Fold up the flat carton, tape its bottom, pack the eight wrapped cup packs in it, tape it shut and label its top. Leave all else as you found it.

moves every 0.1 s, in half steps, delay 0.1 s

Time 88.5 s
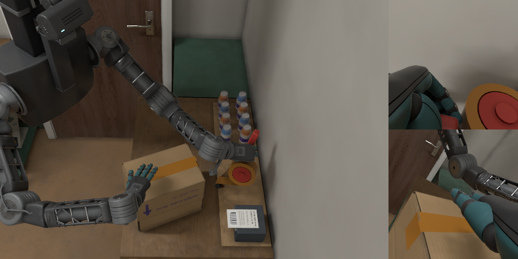C549 R463786420505597522524477594030t555604575i527644597m504654601r482645597e375771397 L560794468523583551403520512011t495472621i520449623m505442624r488437623e477778522

L504490488490490486500
L507492481486482482500
L508500475486476482500
L507514477488472484500
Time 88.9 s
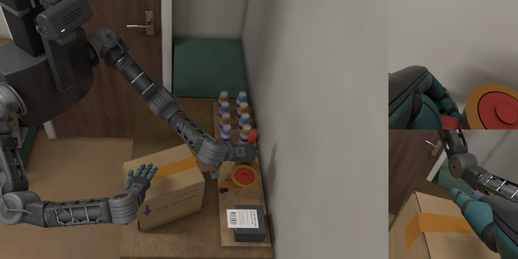C549 R463787421505597522524477594030t555604575i527644597m504654601r482645597e375771397 L561793465527584548404529502011t495472621i520449623m505442624r488437623e477777520

L506526485488474486500
L504534499489480490500
L504534513488488496500
L506528531488494502500
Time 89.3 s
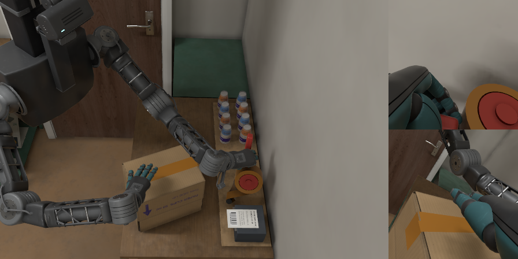C549 R463786420505597522524477594030t555604575i527644597m504654601r482645597e375771397 L562799463526585545408536483011t495472621i520449623m505443624r488436623e475772514

L509524552483494506500
L506526568479490507500
L504530571477486507500
L500538567479484507500
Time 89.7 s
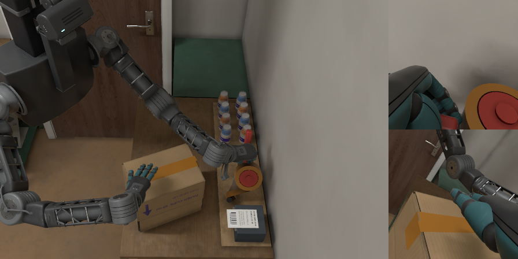C549 R463786421506597522524477594030t555604575i527644597m504654601r482645597e375771397 L563805473520592535408530474011t495472621i520450623m505443624r488436623e476780522

L500544559479484507500
L497552548477488507500
L495560536477490507500
L496566528477492505500e491528537
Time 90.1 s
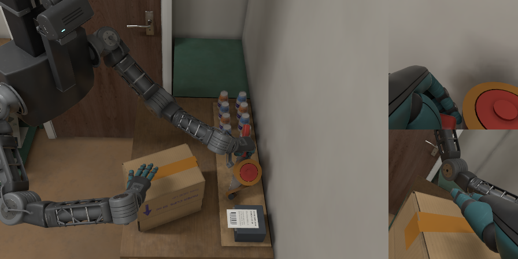C549 R464786421506597522524477594030t555604575i527644597m504654601r482645597e375771397 L563814484512597520410519460011t495472621i520449622m505442624r488434624e474788531

L499568518479496505500e498520542
L502566512479498503500e497518536
L503566507479498503500
L502562500481500503500
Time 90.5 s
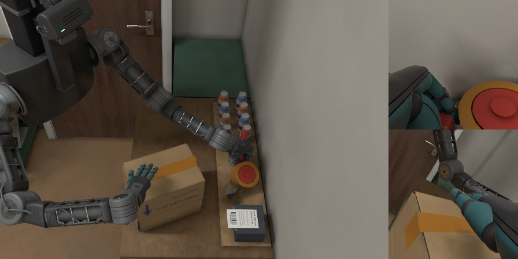C549 R464786421506597522524477594030t555604575i527644597m504654601r482645597e375771397 L563827487507600503411508455010t493471620i520449622m505442625r488432625e473793539

L502556498484500502500
L504542501488500500500
L502532502494500501500
L502520502i501504498r500517494
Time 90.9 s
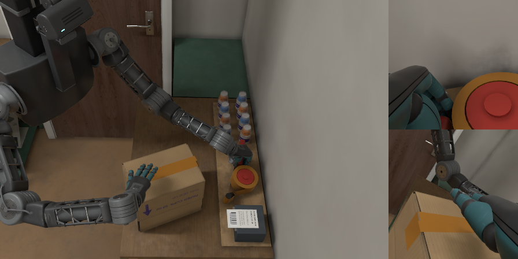C549 R463787421505597522524477594030t555604575i527644597m504654601r482645597e375771397 L564837487505599491411500455009t492471620i520451622m505443624r489432625e471796541

L500510500
hold
hold
hold
L504504499t505483497i500501500m500504499r500508498
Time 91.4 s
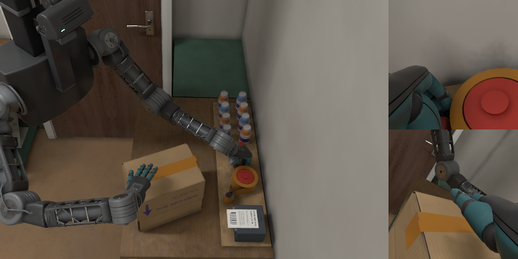C549 R463787421505597522524477594030t555604575i527644597m504654601r482645597e375771397 L564839487505599490411500455009t492471620i521451621m505443623r489432625e470797542

L508504499t499500500i499500500m500501500r500499500
L508502499t500502500i500497500m500498500r500498500
Lt501503499i500494501m500495500r500495500
Lt507508501i501484503m500487501r500495499
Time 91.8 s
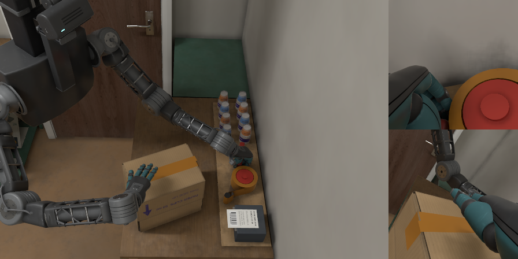C549 R463787421505597522524477594030t555604575i527644597m504654601r482645597e375771397 L565839487504599491411500455012t491475621i520452621m506443624r490431625e471796541

L500492498t513511502i501475504m499484501r499491497
L498456500t521510503i501479503m499487501
L496416499t517504503r498497498
L496390501t510498502
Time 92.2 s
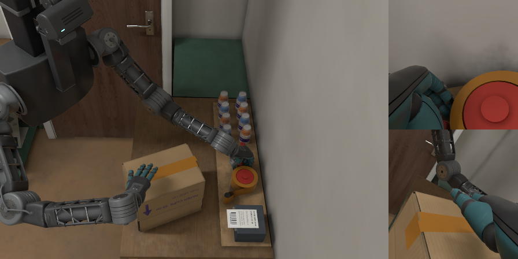C549 R463786421505597522524477594030t555604575i527644597m504654601r482645597e375771397 L565836487504600491411500455042t504485622i521428625m505427625r489422622e471796541

L494396501
L494432499t502497500m499499500r500501500
L496474499
hold
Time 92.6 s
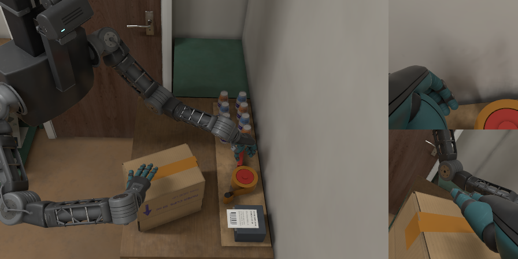C549 R463786421506597522524477594030t555604575i527644597m504654601r482645597e375771397 L564817487505599491411500455043t514483624i521424625m504425625r487423621e473794541

L500502500
hold
hold
Rt504498501i500499501m500499501
Rt524479509i498496504m500496503r500499501
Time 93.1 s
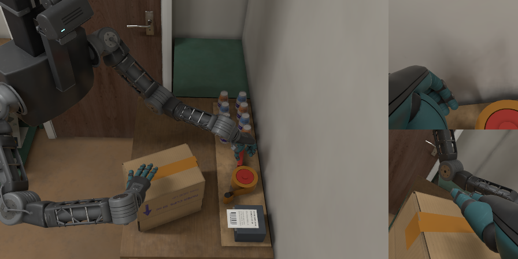C549 R463786421505597522524477594030t555604575i527644597m504654601r482645597e375771397 L563817487504600492411500455043t515482624i521424625m504424625r488423621e473793540

Rt530446525i496492507m500493504r502498501
Rt510414538i495491507m500483506r503492505
Rt466397532i496491506m500483503r504492504
Rt435410511i498494504m500489501r503490504
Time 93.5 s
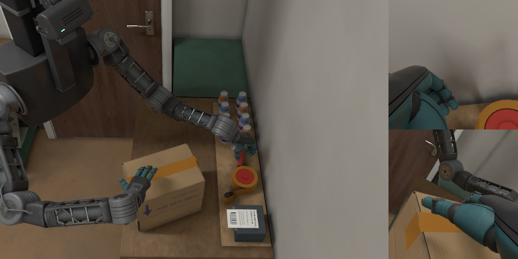C549 R463786421505597522524477594068t584557599i523636603m504645607r484642600e375771397 L563817487504600492411500455043t515482624i521424625m504424625r488423621e473793540

Rt443443495i499496502m500495499r502494502
Rt467472488m500497500r501496501
Rt492489492
Rt497496495
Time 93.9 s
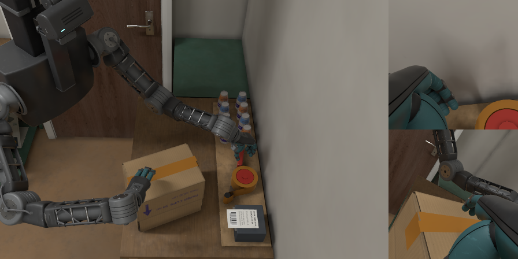C549 R463786421505597522524477594096t519467611i521630607m504632608r487632604e375771397 L563817487504600492411500455043t515482624i521424625m504424625r488423621e473793540

Rt496499498
R487496494501502494500t497500499 L479492503496514497500
R464492483500504488500 L446478508491536493500e468546568
R445490476501506482500 L417470514488554488500
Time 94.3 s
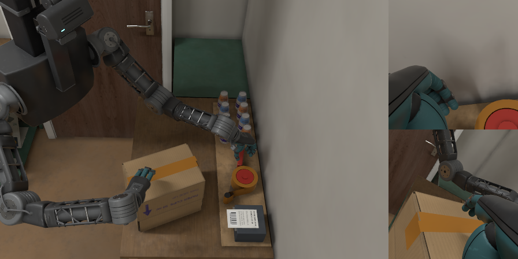C549 R463786420507597522524477594096t514464607i521629607m504630608r487631604e374772397 L563816487505599490409500458043t515482624i521424625m504424625r488423621e473795542

R439488475501506480500 L407464515486560486500
R441486475501506480500 L405452514486560486500
R443486474501506480500 L401440514486560488500
R443488474501506480500 L395432515486558488500
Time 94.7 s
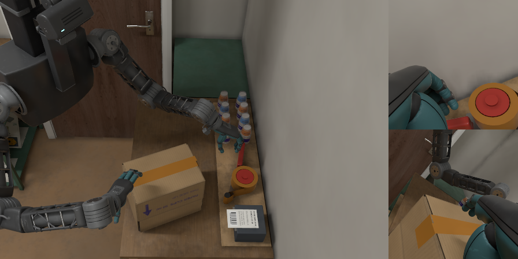C549 R452784415521595521525474593096t515464606i521629607m504630608r487631604e358775393 L545809489508597479400507495043t515483624i521424625m504424625r488423621e463805561

R443488474501508480500 L395426515488554488500
R443486474501508480500 L395424513487552490500e476500569
R443486474499506480500 L397422513487552490500
R443488474499506482500 L397424513487552490500
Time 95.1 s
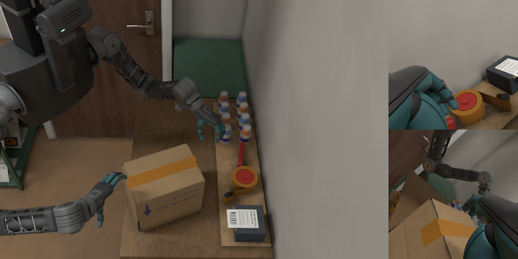C549 R442781411534592520526470592096t515464606i521629607m504630608r487631604e340776393 L526797492506595469405515528043t515483624i521424625m504424625r488423621e456807577

R443488474501506482500 L395424513487552490500
R443488474501506480500e414482510 L411436511487554490500
R443488476501506480500 L438452509488558488500
R458490482500504486500 L467472505489546490500
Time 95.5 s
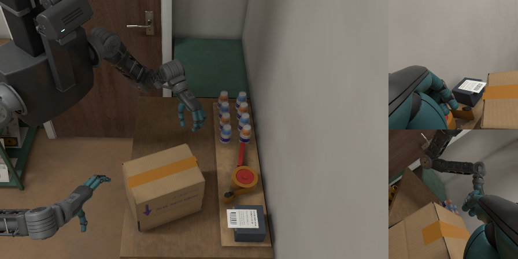C549 R430778405549585518525466591096t515464606i521629607m504630608r487631604e323774394 L503780495499591459426527561043t515483624i521424625m504424625r488423621e452806587

R481494491 L488488502
R496498497500500498500
L502500500500500502500
R500502500
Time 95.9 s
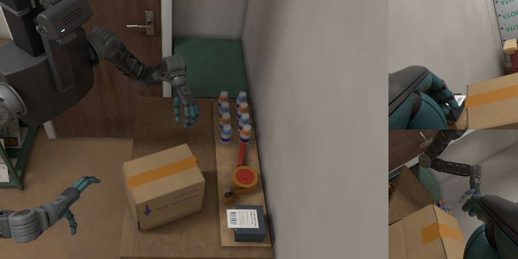C549 R424776403555582517525465590096t515464606i521629607m504630608r487631604e315772396 L498777496494589455441533573043t515483624i521424625m504424625r488423621e452806589

hold
B504503496
B515511487
B528522474
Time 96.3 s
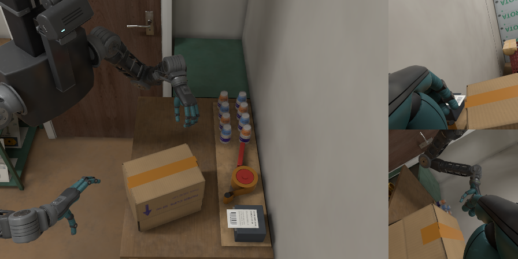C549 R424777403555582517525465590096t515464606i521629607m504630608r487631604e315772396 L498777496493589455441533574043t515483624i521424625m504424625r488423621e452806589

B537531465
B539534461
B534531465
B524523475
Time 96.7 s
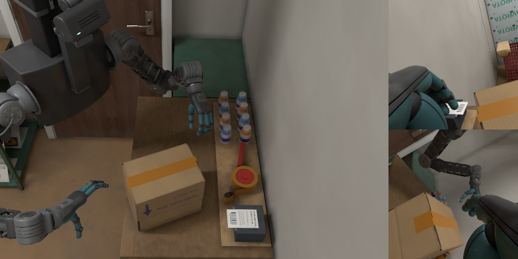C549 R431776399556582512533464588096t515464606i521629607m504630608r487631604e322772402 L513776485490589456447533578043t515483624i521424625m504424625r488423621e475806582

B512511488
B508508491
B514516482
B526528469
